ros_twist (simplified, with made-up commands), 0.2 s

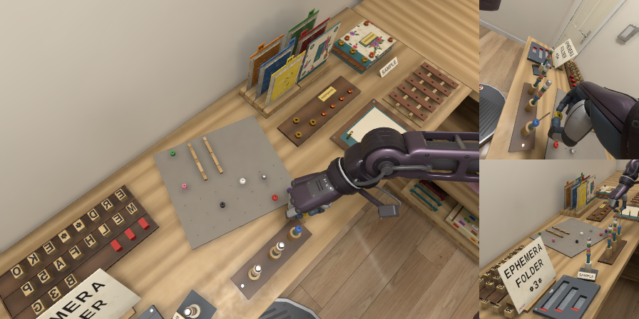R 368 -119 153, -8 4 -100, 15 99 3, 5, tips 14 24 90, 15 47 92, 5 37 58, -8 34 51, -18 34 46. Camera 269 70 737, 39 -18 -90, -37 -93 3

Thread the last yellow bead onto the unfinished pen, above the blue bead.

twist: {linear: {x: -0.029, y: 0.009, z: -0.002}, angular: {x: 0.00, y: 0.00, z: 0.00}}
gripper: {position: 0.002}
thumb: {thumb_x: 0.000, thumb_y: 0.000, thumb_z: 0.000}
index: {index_x: 0.000, index_y: 0.000, index_z: 0.000}
middle: {middle_x: 0.000, middle_y: 0.000, middle_z: 0.000}
ring: {ring_x: 0.000, ring_y: 0.000, ring_z: 0.000}
little: {little_x: 0.000, little_y: 0.000, little_z: 0.000}
